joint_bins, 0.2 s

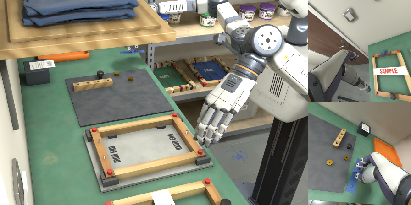R joints 74 115 -85 81 115 -48 -16, 310 -738 124, 3 13 -99, 92 -39 -2, 7, tips 15 35 124, 24 57 126, 6 58 125, -10 42 56, -22 42 51. L joints 110 41 -71 84 71 -102 50, 611 254 412, 0 0 -100, -97 -24 0, 96, tips 15 12 123, 21 -106 124, 4 -106 125, -13 -107 122, -28 -104 102. Torso joints 629. Base. Camera 1096 750 924, -44 -70 -56, -86 50 5

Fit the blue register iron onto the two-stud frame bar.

128 128 129 128 128 127 128 0 128 128 128 128 128 128 128 128 128 128 128 128 128 128 128 128 128 128 128 128 128 128 255 128 128 128 128 128 128 128 128 128 128 128 128 128 128 128 128 128 128 128
